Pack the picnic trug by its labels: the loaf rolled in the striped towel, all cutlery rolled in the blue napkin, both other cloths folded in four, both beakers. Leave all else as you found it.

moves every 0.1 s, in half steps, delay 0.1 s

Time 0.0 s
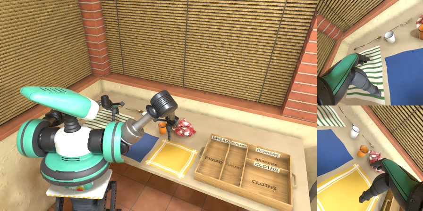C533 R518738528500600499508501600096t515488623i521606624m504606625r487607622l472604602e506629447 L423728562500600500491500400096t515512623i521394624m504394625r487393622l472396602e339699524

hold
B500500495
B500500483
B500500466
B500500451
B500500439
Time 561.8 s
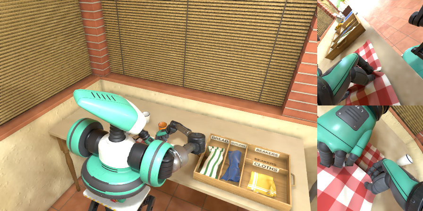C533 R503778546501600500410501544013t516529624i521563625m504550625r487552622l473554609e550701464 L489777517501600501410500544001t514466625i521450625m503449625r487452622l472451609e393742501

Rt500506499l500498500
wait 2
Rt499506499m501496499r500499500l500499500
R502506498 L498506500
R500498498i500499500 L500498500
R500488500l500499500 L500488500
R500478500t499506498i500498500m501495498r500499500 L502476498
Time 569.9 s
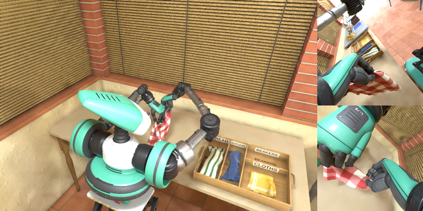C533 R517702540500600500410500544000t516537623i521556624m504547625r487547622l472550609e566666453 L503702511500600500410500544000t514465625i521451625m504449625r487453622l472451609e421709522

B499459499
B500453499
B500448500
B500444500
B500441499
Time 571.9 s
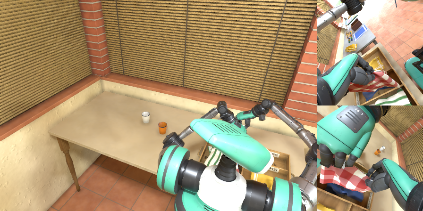C533 R619702488500600500410500544000t516537623i521556624m504547625r487547622l472550609e667666402 L605702459499600500410499545000t514465625i521451625m504449625r487453622l472451609e523709472

B500481500
L496498499500500498500 B500488500
hold
hold
hold
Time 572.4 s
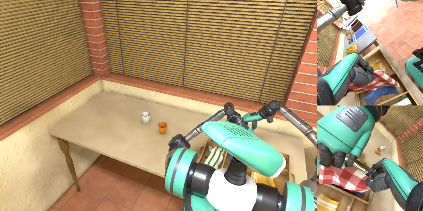C533 R624702486500600500410500544000t516537623i521556624m504547625r487547622l472550609e672666400 L610702457500600500410500545000t514465625i521451625m504449625r487453622l472451609e528709470

hold
hold
hold
hold
hold
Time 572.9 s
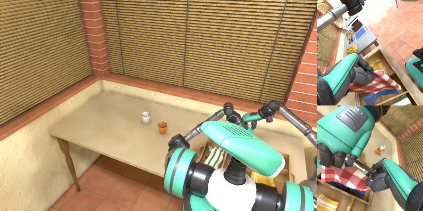C533 R624702486500600500410500544000t516537623i521556624m504547625r487547622l472550609e672666400 L609702457500600500410500545000t514465625i521451625m504449625r487453622l472451609e528709470

hold
hold
hold
hold
hold
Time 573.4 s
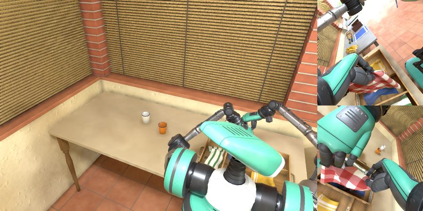C533 R624702486500600500410500544000t516537623i521556624m504547625r487547622l472550609e672666400 L609702457500600500410500545000t514465625i521451625m504449625r487453622l472451609e528709470

hold
hold
hold
hold
hold
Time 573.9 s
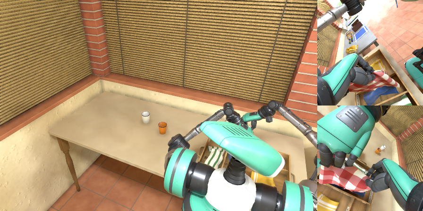C533 R624702486500600500410500544000t516537623i521556624m504547625r487547622l472550609e672666400 L609702457500600500410500545000t514465625i521451625m504449625r487453622l472451609e528709470

hold
hold
hold
hold
hold
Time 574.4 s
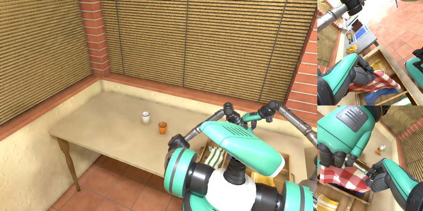C533 R624702486500600500410500544000t516537623i521556624m504547625r487547622l472550609e672666400 L609702457500600500410500545000t514465625i521451625m504449625r487453622l472451609e528709470

hold
hold
hold
hold
hold
